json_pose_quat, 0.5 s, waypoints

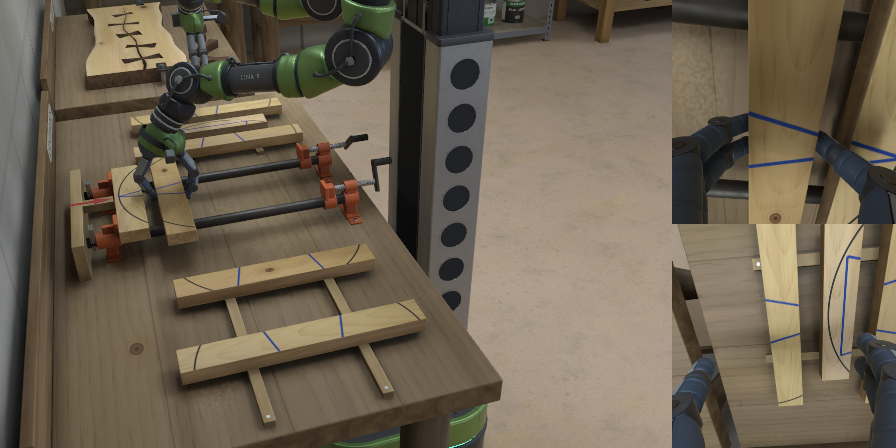R 321 -483 167, 0 0 -100, 0 100 0, 126, tips 0 -74 146, 12 72 147, -12 72 147. L 466 -5 71, 0 -1 -100, 100 -1 0, 49, tips 0 32 145, 12 -34 146, -12 -34 146. Base. Camera 545 1368 799, -26 -81 -52, -95 31 -2
{"right": {"position": [0.321, -0.483, 0.167], "rotation": [0.000, 0.000, 1.000, 0.001], "gripper": 0.126, "thumb": [0.000, -0.074, 0.146], "index": [0.012, 0.072, 0.147], "middle": [-0.012, 0.072, 0.147]}, "left": {"position": [0.466, -0.005, 0.071], "rotation": [0.004, 0.711, 0.703, -0.001], "gripper": 0.049, "thumb": [0.000, 0.032, 0.145], "index": [0.012, -0.034, 0.146], "middle": [-0.012, -0.034, 0.146]}, "base": [0.000, 0.000, 0.000]}

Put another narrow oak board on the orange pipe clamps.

{"right": {"position": [0.315, -0.484, 0.081], "rotation": [0.000, 0.004, 1.000, 0.002], "gripper": 0.086, "thumb": [0.000, -0.051, 0.146], "index": [0.012, 0.050, 0.147], "middle": [-0.012, 0.050, 0.147]}, "left": {"position": [0.464, -0.005, 0.084], "rotation": [0.098, 0.708, 0.694, 0.091], "gripper": 0.062, "thumb": [0.000, 0.041, 0.145], "index": [0.012, -0.040, 0.147], "middle": [-0.012, -0.040, 0.147]}}
